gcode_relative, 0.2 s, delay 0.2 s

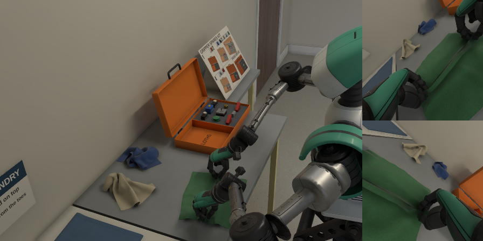R 475 -60 814, 0 0 -100, 99 13 0, 1, tips 16 41 122, 23 57 124, 6 58 124, -10 43 56, -22 42 51. L 435 163 815, 1 -1 -100, -100 9 -1, 0, tips 16 -43 122, 24 -58 125, 6 -55 124, -10 -43 56, -22 -42 51. Base. Camera 9 1129 1838, 39 -76 -51, -90 -43 -6

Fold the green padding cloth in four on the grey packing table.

T1 G91 G1 X-2.8 Y-0.5 Z11.2 A0.1 B0.0 C-0.4 S0.0
T2 G91 G1 X1.6 Y-0.3 Z10.4
T2 M100 (middle) -0.4 1.4 -0.6
